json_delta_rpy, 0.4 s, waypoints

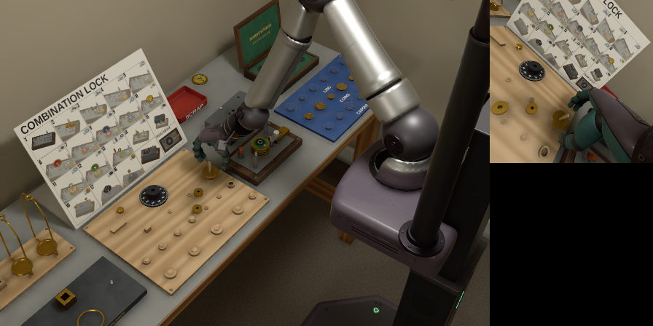R 541 69 60, 0 0 -100, 100 9 0, 55, tips 15 12 124, 23 82 126, 6 82 125, -10 40 66, -21 39 60. Base. Camera -231 985 1272, 41 -57 -71, -81 -59 0

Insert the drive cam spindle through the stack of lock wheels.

{"arm": {"position": {"x": 4.5, "y": 8.0, "z": -32.3}, "thumb": {"thumb_x": 0.0, "thumb_y": 0.3, "thumb_z": 0.0}, "index": {"index_x": 0.1, "index_y": 0.6, "index_z": 0.0}, "middle": {"middle_x": 0.0, "middle_y": 0.2, "middle_z": 0.0}, "ring": {"ring_x": -0.1, "ring_y": 0.0, "ring_z": -0.8}, "little": {"little_x": -0.1, "little_y": 0.0, "little_z": -0.7}}, "base": {"forward": -0.1, "left": 0.0, "turn_left": 0.0}}
